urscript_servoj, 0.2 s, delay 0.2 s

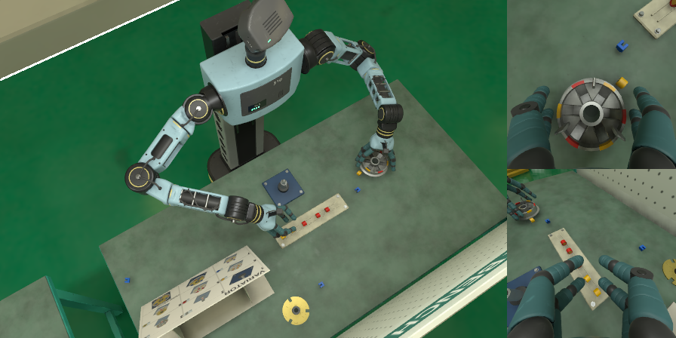R joints 60 72 -70 120 87 -38 77, 497 -146 138, 44 63 -64, 82 -57 0, 20, tips 19 -18 131, 19 18 131, -19 18 131, -19 -18 131. L joints -5 52 0 120 61 -76 74, 451 289 40, 36 -29 -88, -63 -77 -1, 112, tips 19 66 131, 19 -66 131, -19 -66 131, -19 66 131. Torso joints 684. Base. Camera 760 -418 1463, -35 19 -92, 52 85 -2
servoj([1.0414, 1.2481, -1.2227, 2.0916, 1.5264, -0.6552, 1.3405]) # right
rq_move(210) # right
set_thumb([0.019, -0.018, 0.131]) # right
set_index([0.019, 0.018, 0.131]) # right
set_middle([-0.019, 0.018, 0.131]) # right
set_ring([-0.019, -0.018, 0.131]) # right
servoj([-0.0793, 0.9056, -0.0025, 2.0865, 1.0611, -1.3351, 1.2951]) # left
rq_move(0) # left
set_thumb([0.019, 0.066, 0.131]) # left
set_index([0.019, -0.066, 0.131]) # left
set_middle([-0.019, -0.066, 0.131]) # left
set_ring([-0.019, 0.066, 0.131]) # left
set_torso([0.684])
set_base([0.000, 0.000, 0.0000])

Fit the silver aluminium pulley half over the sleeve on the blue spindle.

rq_move(209) # right
set_middle([-0.019, 0.019, 0.131]) # right
servoj([-0.0797, 0.9058, -0.0025, 2.0874, 1.0603, -1.3352, 1.2957]) # left
rq_move(47) # left
set_thumb([0.019, 0.053, 0.131]) # left
set_index([0.019, -0.054, 0.131]) # left
set_middle([-0.019, -0.054, 0.131]) # left
set_ring([-0.019, 0.054, 0.131]) # left
set_base([0.000, 0.000, 0.0002])
